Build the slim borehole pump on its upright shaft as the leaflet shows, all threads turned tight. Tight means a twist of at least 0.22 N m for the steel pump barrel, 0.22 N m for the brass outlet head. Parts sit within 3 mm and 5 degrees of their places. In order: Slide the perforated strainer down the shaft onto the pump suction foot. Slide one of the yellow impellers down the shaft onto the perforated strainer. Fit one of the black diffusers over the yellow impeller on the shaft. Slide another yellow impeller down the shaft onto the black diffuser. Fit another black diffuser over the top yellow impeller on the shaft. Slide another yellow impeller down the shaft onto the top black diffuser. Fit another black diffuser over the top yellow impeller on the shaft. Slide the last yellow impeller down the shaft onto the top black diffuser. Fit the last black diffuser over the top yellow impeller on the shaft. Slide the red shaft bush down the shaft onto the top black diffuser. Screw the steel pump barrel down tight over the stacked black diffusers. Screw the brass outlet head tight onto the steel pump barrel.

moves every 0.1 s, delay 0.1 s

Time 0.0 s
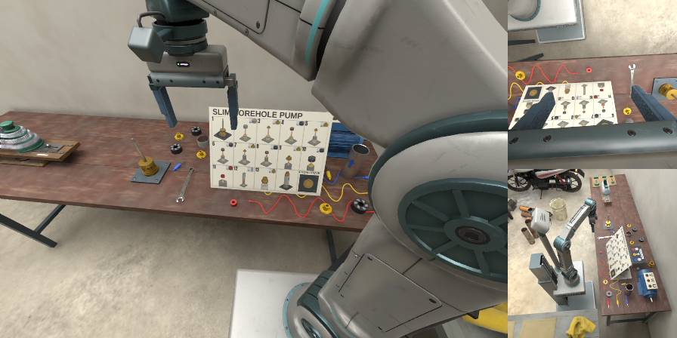C546 R472551329500600500400500506110e531520269

hold
R500498500
R500494500e500495500
R500489500e500488500
R500484500e501482499
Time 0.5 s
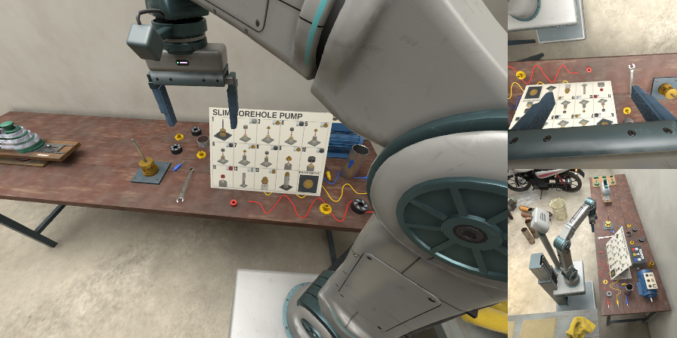C546 R472551330500600500400500506110e530520269

R500479500e500479500
R500475500e500478501
R500472500e499478501
R501475500e499478501
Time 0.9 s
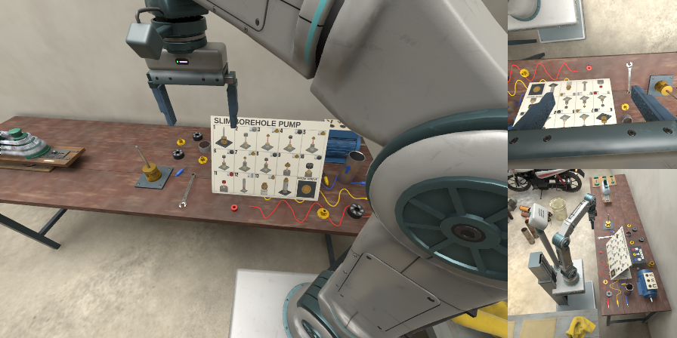C546 R472550330500600500400500506110e530521270

R501478500e500478500
R500479500e500478500
R500477500e500478500
R500477500e500478500
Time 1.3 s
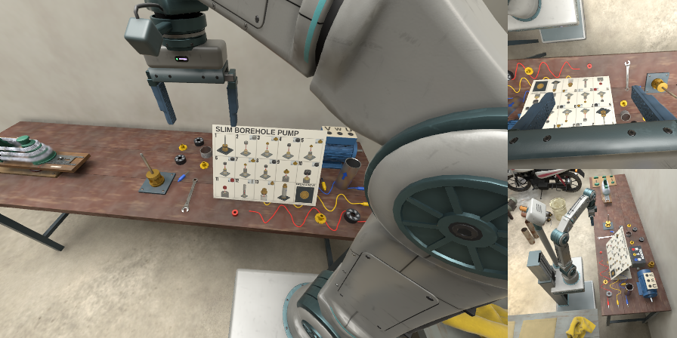C546 R472549330500600500400500506110e530521270

R500479500e500478500
R500479500e500478500
R500478500e500478500
R500479500e500478499
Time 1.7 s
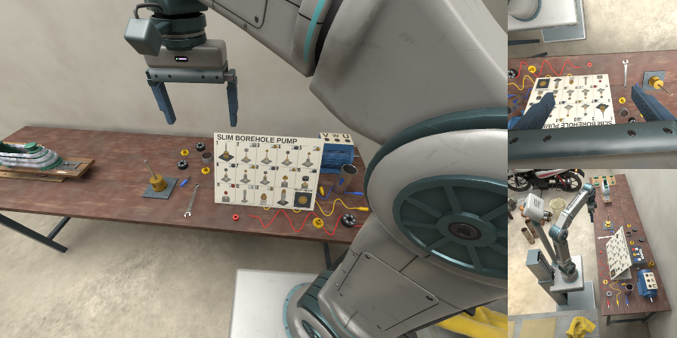C546 R472549330500600500400500506110e530521270

R500479500e500478499
R500478500e500478500
R501478500e500478500
R500478500e500478500
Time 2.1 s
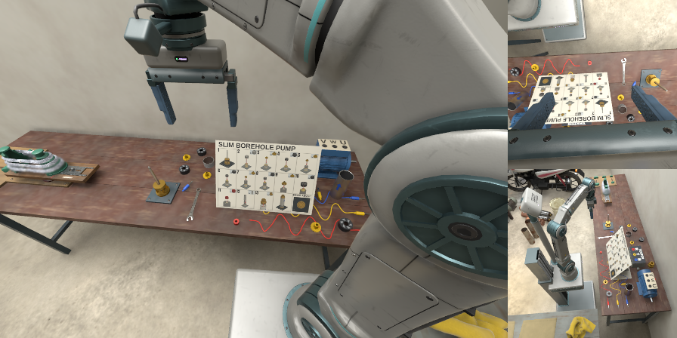C546 R472549330500600500400500506110e530521270

R500478500e500478500
R500478500e500478500
R501479500e500478499
R501481500e501478499
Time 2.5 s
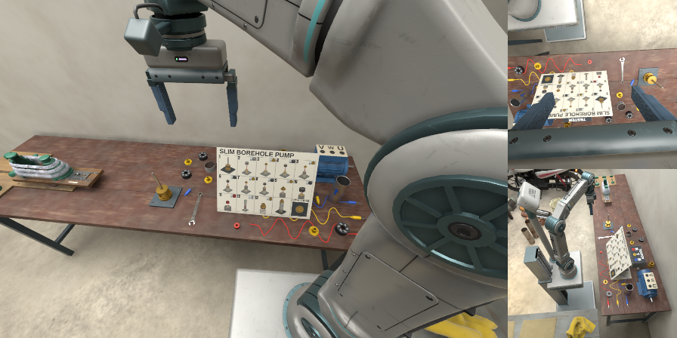C546 R472550330500600500400500506110e530521270

R500486500e502480498
R500493499e501488499
hold
R500499500
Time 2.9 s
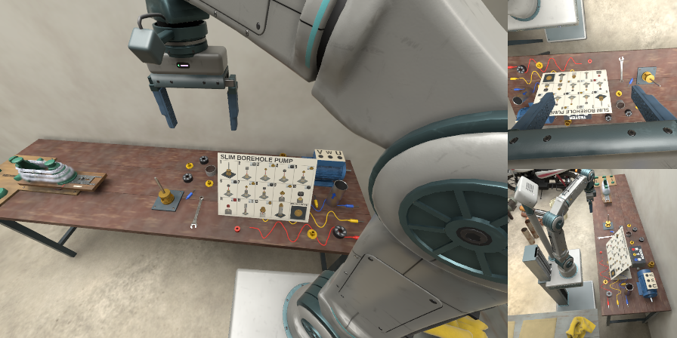C546 R472552329500600500400500506110e531520269

hold
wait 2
B500500501
B500500506
B500500514
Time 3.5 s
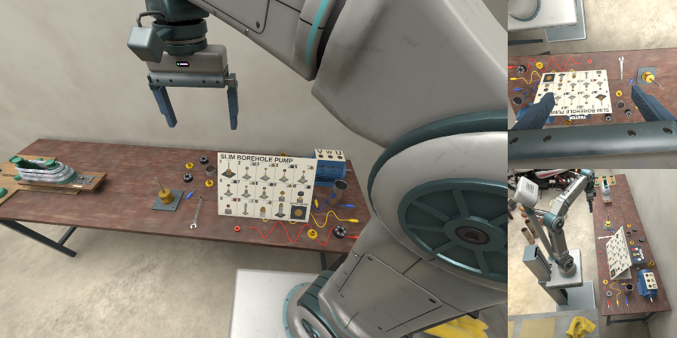C546 R472551329500600500400500506110e531520269

B500500523
B500500531
B500500538
B500500545
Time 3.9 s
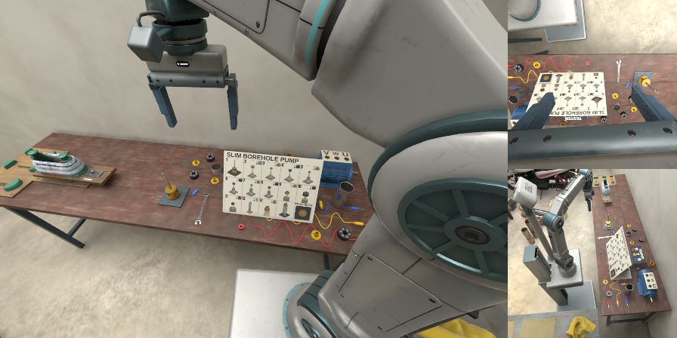C546 R472551329500600500400500506110e531520269

B500500552
R499500499 B500500558
B500500564
B500500569
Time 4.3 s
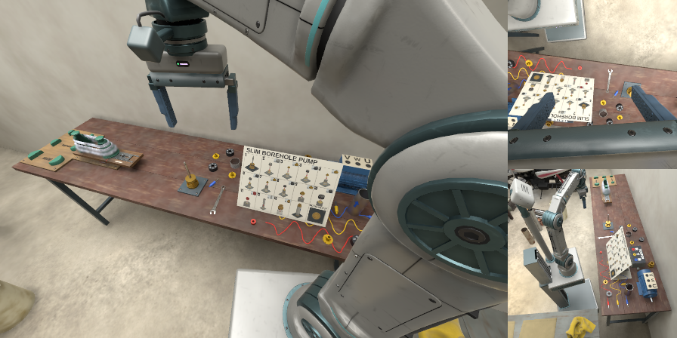C546 R471551329500600500400500506110e530520269

B500500574
B500500578
B500500582
B500500585
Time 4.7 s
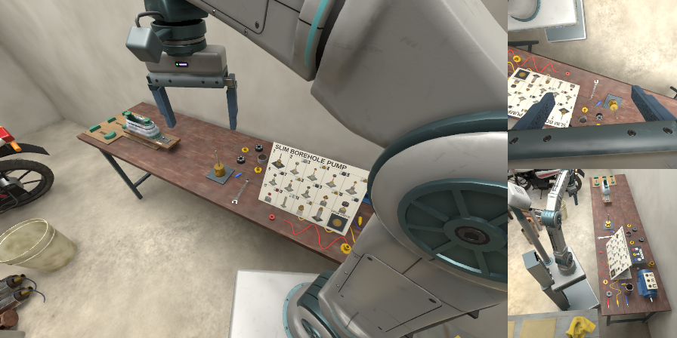C546 R471551329500600500400500506110e530520269

B500500587
B500500589
B500500590
B500500590
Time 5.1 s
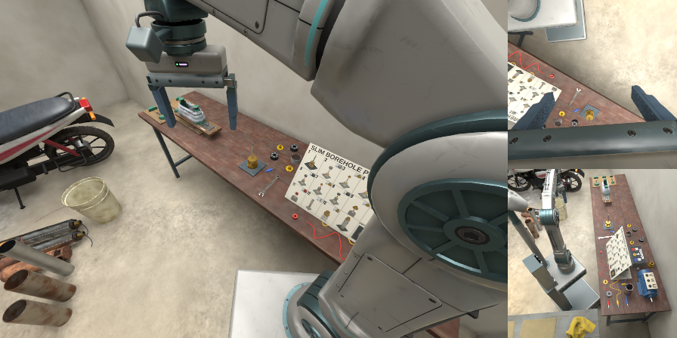C546 R471551329500600500400500506110e530520269

B500500588
B500500587
B500500585
B500500582
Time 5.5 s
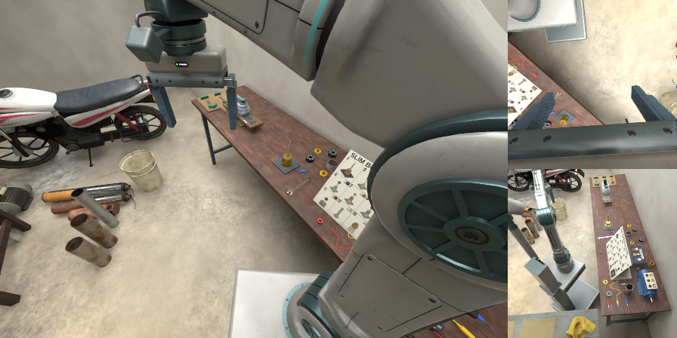C546 R471551329500600500400500506110e530520269

B500500578
B500500574
B500500569
B500500563
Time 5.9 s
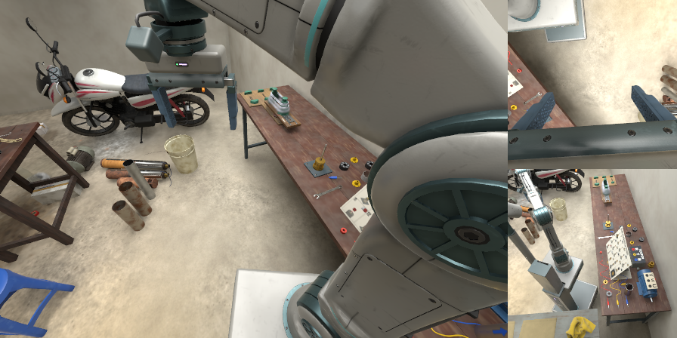C546 R471551329500600500400500506110e530520269

B500500557
B500500550
B500500544
B500500536
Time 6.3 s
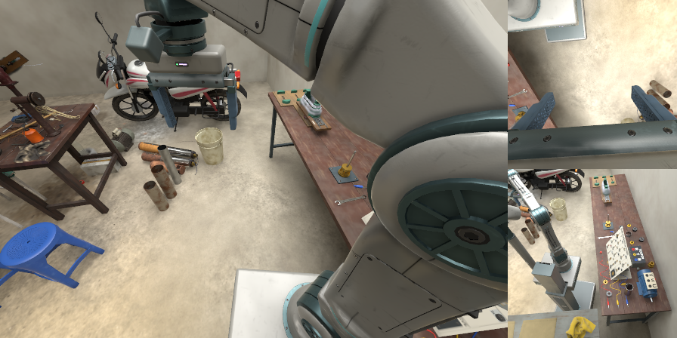C546 R471551329500600500400500506110e530520269

B500500529
R501500501 B500500521
B500500513
hold
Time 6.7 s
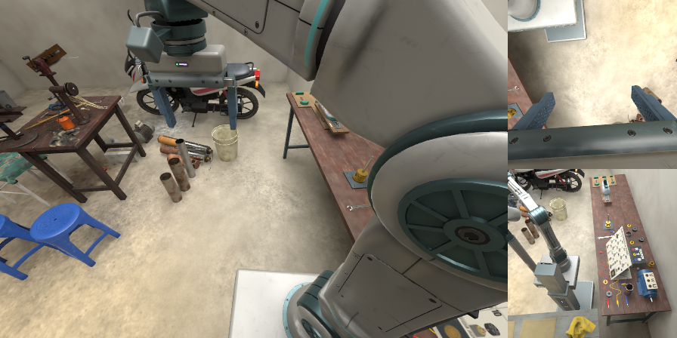C546 R472551329500600500400500506110e531520269

B503500495
B507500484
R501500501 B513500470
B518499458
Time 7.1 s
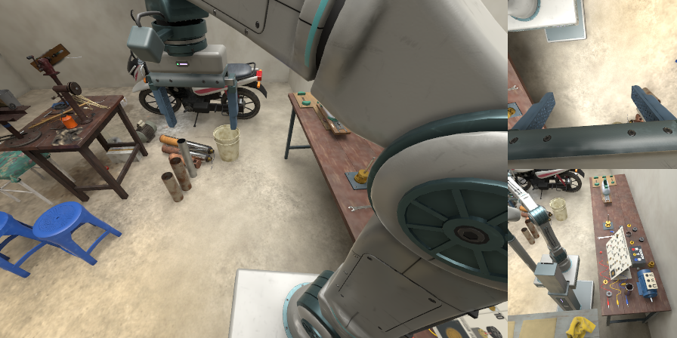C546 R472551330500600500400500506110e531520270

R502500502 B523499447
B527498439
B530498433
B533498426
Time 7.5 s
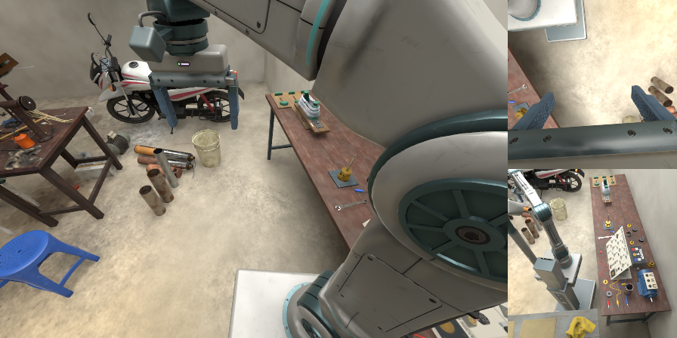C546 R472551330500600500400500506110e531520269

B535497422
B537497418
B537497418
B537497420
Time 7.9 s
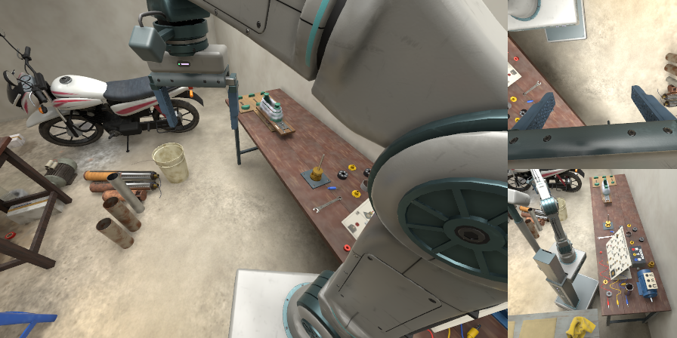C546 R472551330500600500400500506110e531520269

B535497421
B534497425
B531498432
B528498440
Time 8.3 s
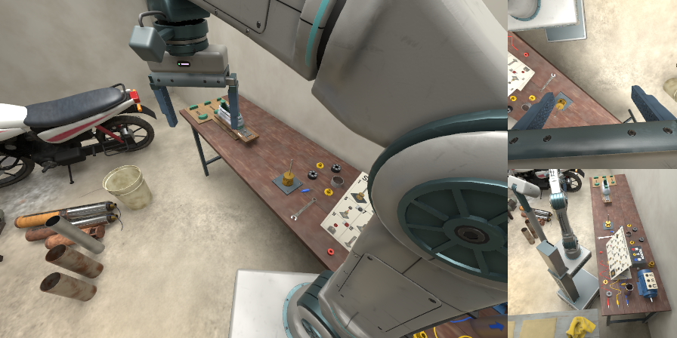C546 R472551330500600500400500506110e531520269

B523498448
B519499457
B514499469
B509499481
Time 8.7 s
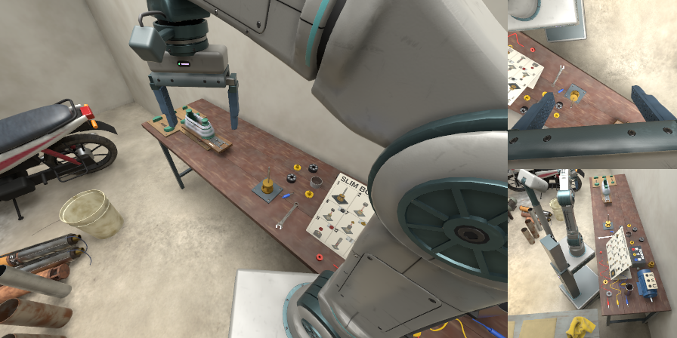C546 R472551330500600500400500506110e530520269

R499499498 B504499491
hold
hold
hold
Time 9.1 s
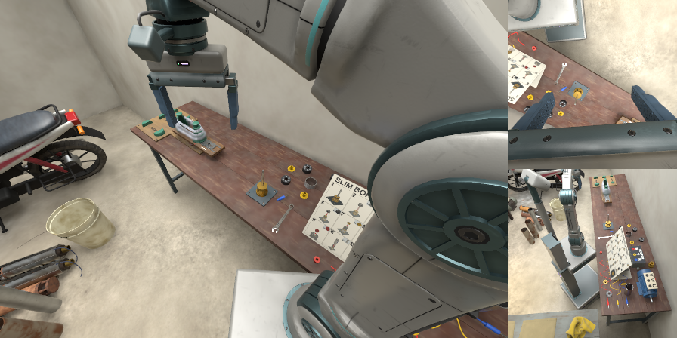C546 R472551329500600500400500506110e531520269

hold
R508509506500500500468 B500500500
R516520512
R524530519499499500500
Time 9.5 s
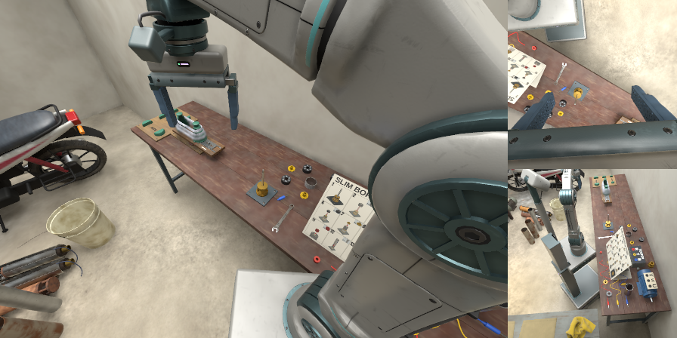C546 R473552330500600500400500506106e531520269

R528535523498499500500
R531539525497499500500
R532540526496499500500
R532540526496498500500
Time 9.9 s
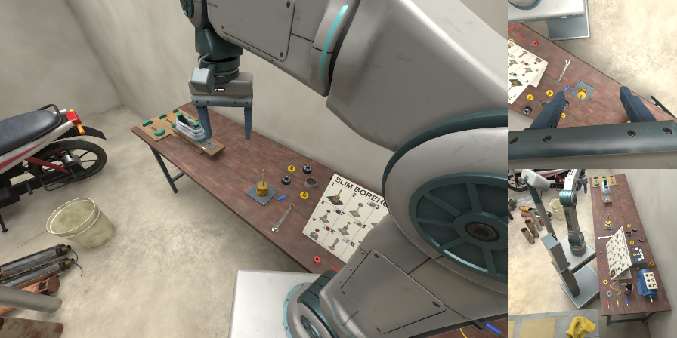C546 R483566339500600498400500505078e533520268

R531540525495497500500
R531540525495497500500
R532539525495498500500
R532539525496497500500
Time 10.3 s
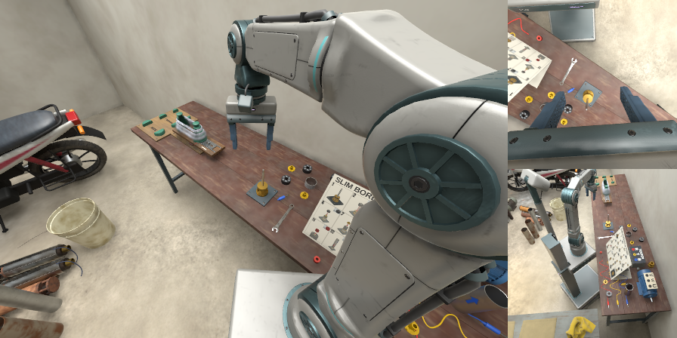C546 R496583350500600490400500501078e532520274

R532540525496497500500
R532540525496497500500
R531540526496497500500
R531539525496496500500
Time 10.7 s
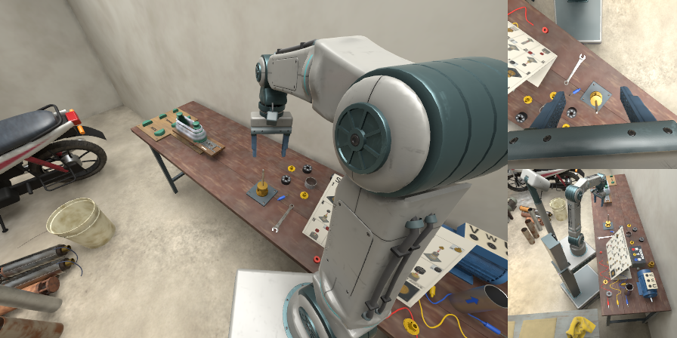C546 R510599360500599484400500497078e529522286

R532539525497496499500
R532539525497497499500
R532540525496497499500
R532540526496496500500
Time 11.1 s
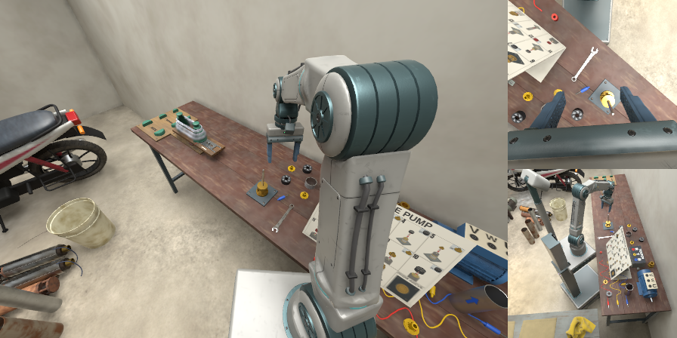C546 R524618372502597478400500491078e528530305

R532539526496496500500
R532539525496496499500
R532539525496496499500
R532540526496496499500
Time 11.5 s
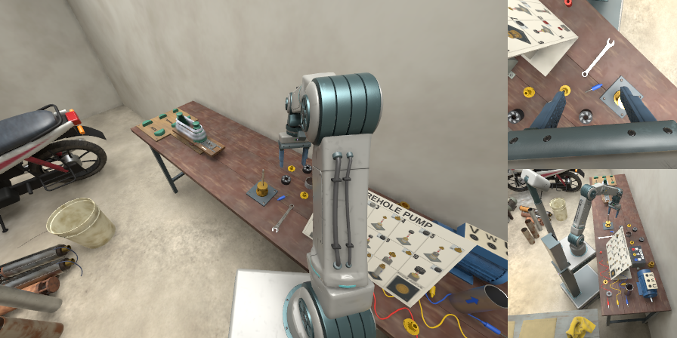C546 R536632381503596472401500486078e529537319

R532540525496496499500
R532540524495496499500
R532540525495496499500
R532540525495496498500
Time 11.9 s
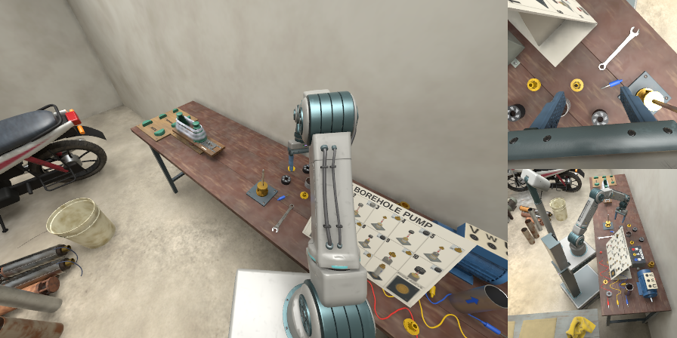C546 R549649392506594466402499481078e534552335

R532540525494496498500
R532538525493496498500
R532537525493496498500
R528534521493497498500
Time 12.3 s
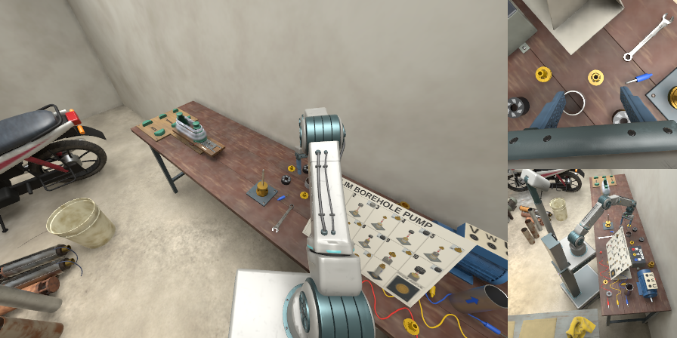C546 R563665402510590457403500475078e540574349

R522531516494498498500
R513526510
R505521505499499499500
R501511501
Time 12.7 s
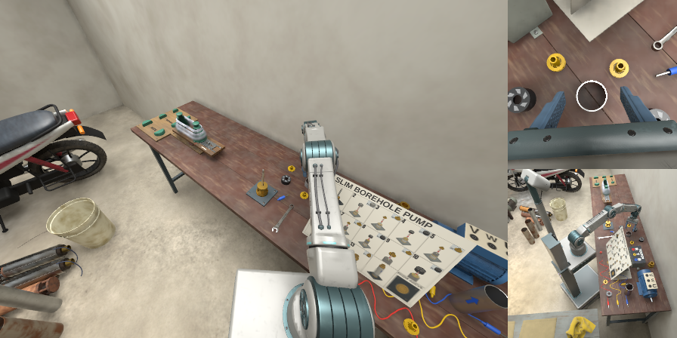C546 R572679409514586450404499472078e546599356

hold
hold
hold
R501511498
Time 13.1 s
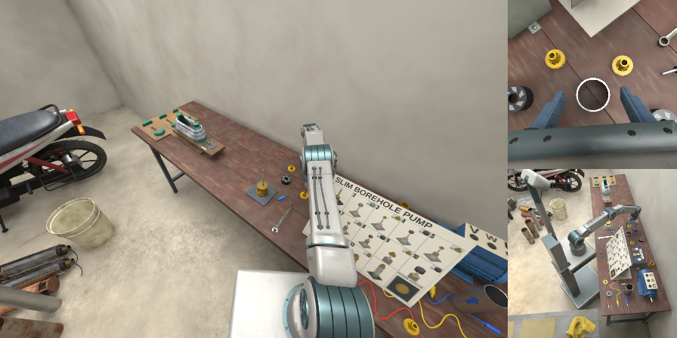C546 R572682409515586450404500472078e547602357

R502522497
R501526497
R500520499501500500500
R500514499
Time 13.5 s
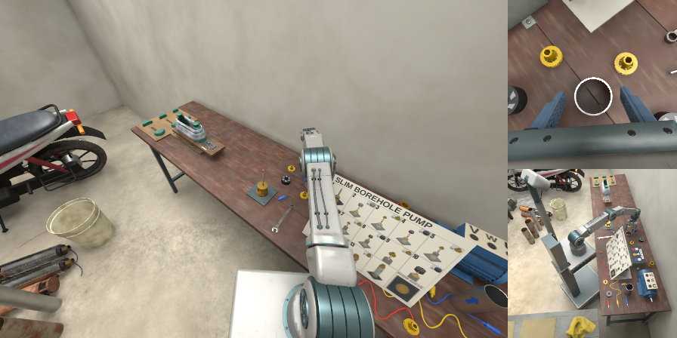C546 R573688408514586450404500472078e547605357

R500509500
hold
hold
hold
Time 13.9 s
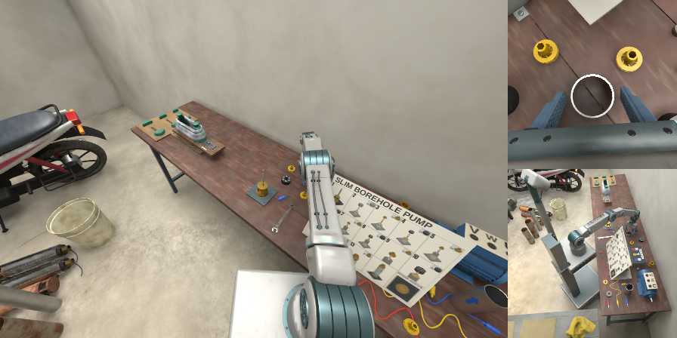C546 R573693408514586451404500472078e547608358

R500500500500500500472
hold
hold
hold
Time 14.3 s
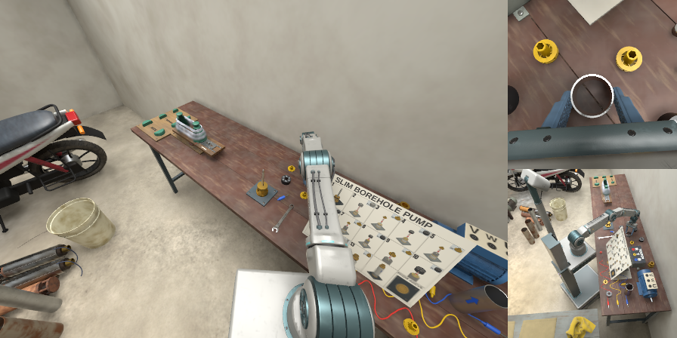C546 R573693408515586451404500472057e547608358

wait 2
R500488500500500500490
R498475499
R488465497
R475463495
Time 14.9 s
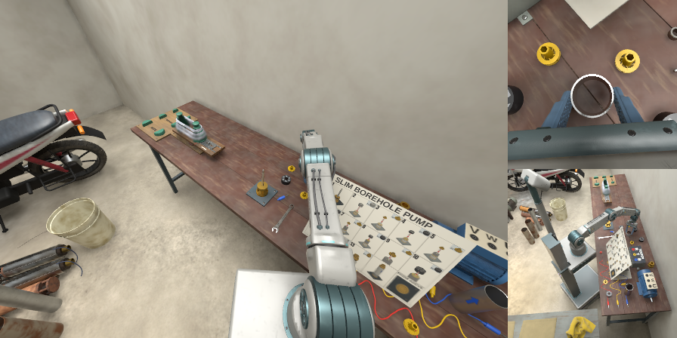C546 R572688408515586451404500472057e547604357

R464465493500501500500e476462495
R458468492e472465492
R456469491499501500500
R456468491499502500500
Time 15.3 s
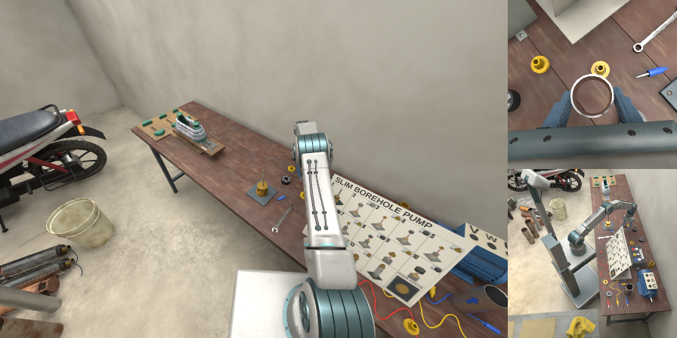C546 R557672405514586451404500473057e535585354

R457467491
R458467491
R457467490500501500500
R457468490500502501500
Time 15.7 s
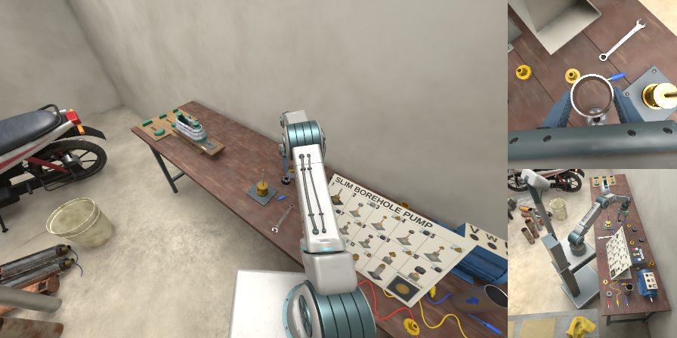C546 R541661402514586451403500474057e528576350

R456469491
R456470491499502500500
R457469492
R460470493500501500500
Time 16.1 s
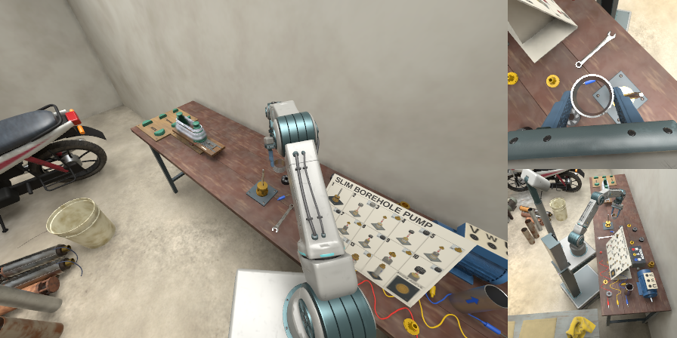C546 R523648398512586450403500477057e521567344

R465477494500501500500
R472489495
R483503498
R494512500
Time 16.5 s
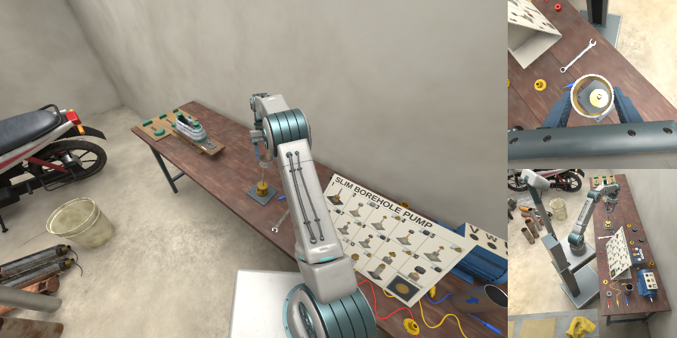C546 R509638395512586450402500478057e515564341

R500511500
hold
hold
hold
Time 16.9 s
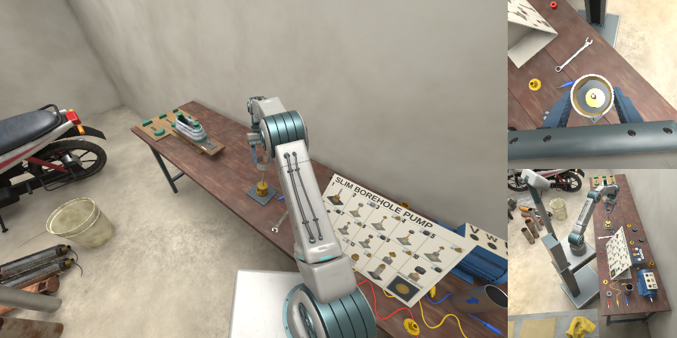C546 R507642395512586450402500478057e514565342

R501511499
R502524499
R501540499
R501549500
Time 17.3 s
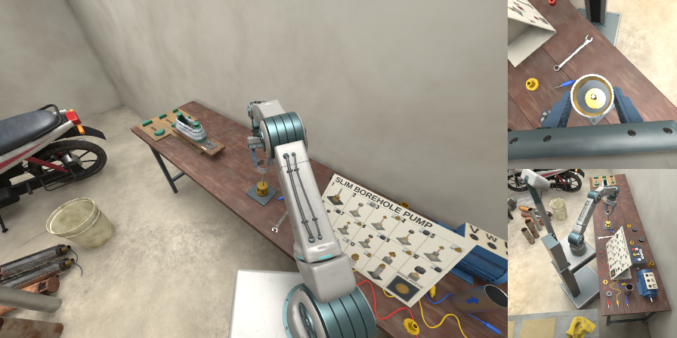C546 R507648395512586450402500478057e514567343

R500555500
R500553500
R500541500
R500527500e496514505
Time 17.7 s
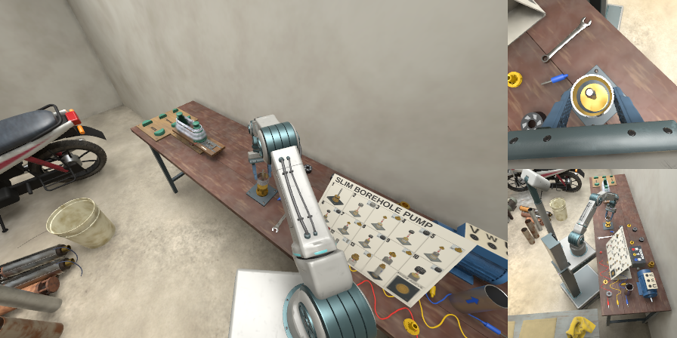C546 R507672395512585449402500478057e513579348

R500516500e496509503
R500513500e498507502
R500513501e500509503
R501515500e499509502
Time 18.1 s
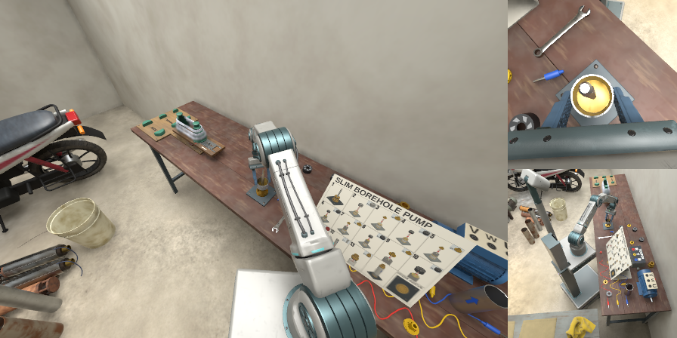C546 R507679395512586450402500478057e512583350

R500519500
R500521500
R500518500
R500511500
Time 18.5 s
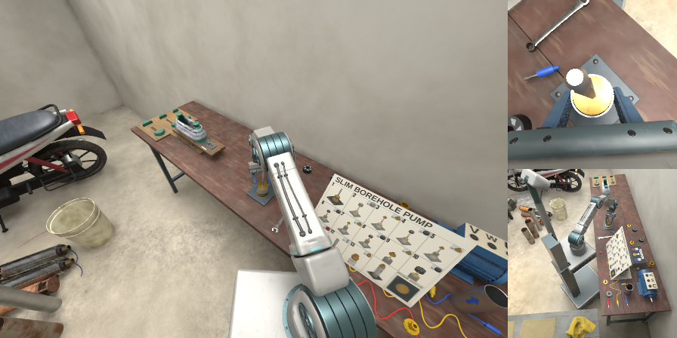C546 R507685395512586450402500478057e511587351

R500507500
R500506500
R501504500
hold
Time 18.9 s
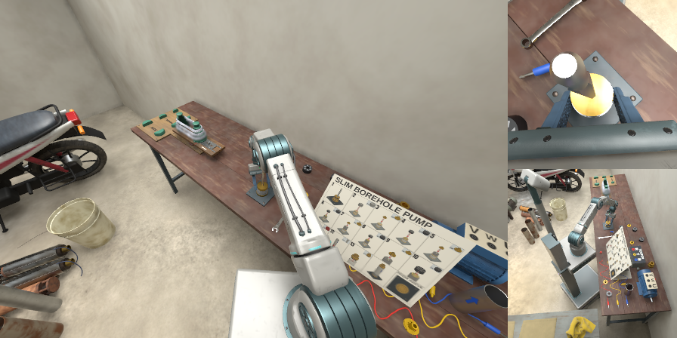C546 R507688395511586450402500478057e511589352

hold
R501502500
R501500500501500500516
hold
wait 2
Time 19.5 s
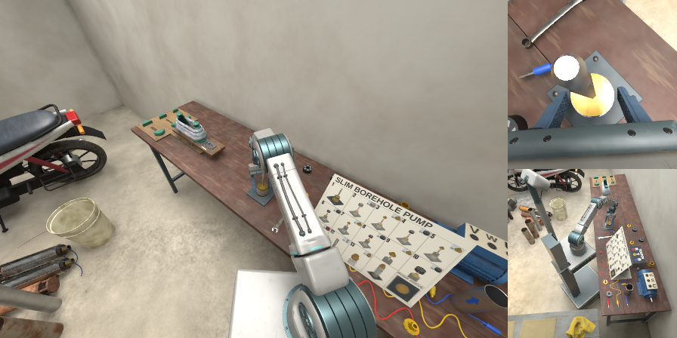C546 R507688395511586450402500478073e511589351

R499497501
R498488507
R498476514
R500465521500501500500
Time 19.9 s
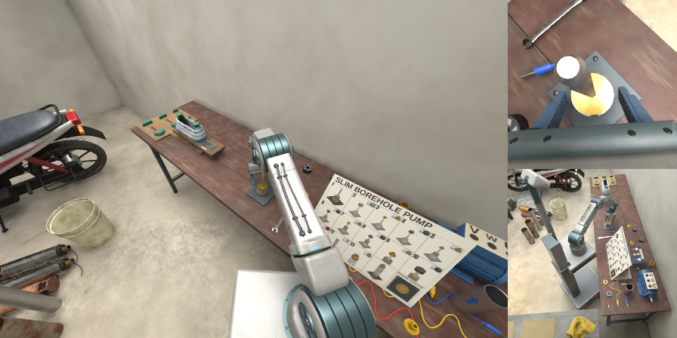C546 R507685397511586450402500478073e512588351

R507463524
R526476518500502500500
R546494507
R557502495499499500500
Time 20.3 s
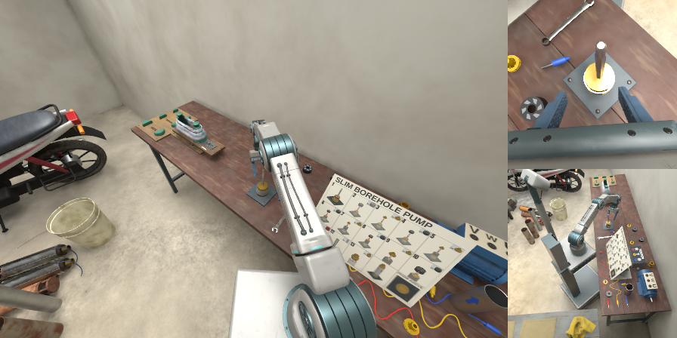C546 R511673404511586450402500479073e515589353

R557502486499496500465
R555502481500494500500
R555503479500494500500
R556503480500495500500
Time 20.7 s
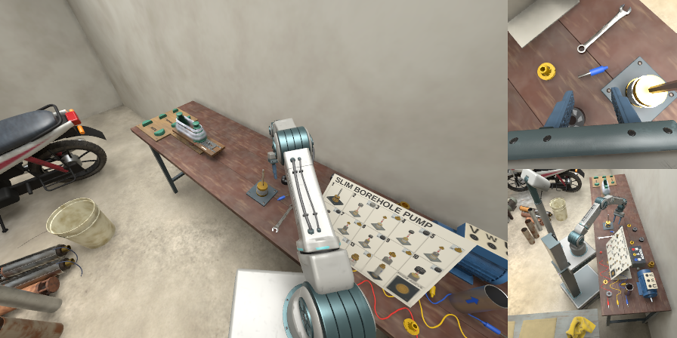C546 R534674400513586450403500475039e525582352

R554504481500495500500
R547508483500496500500
R537512486500497500500
R523517492
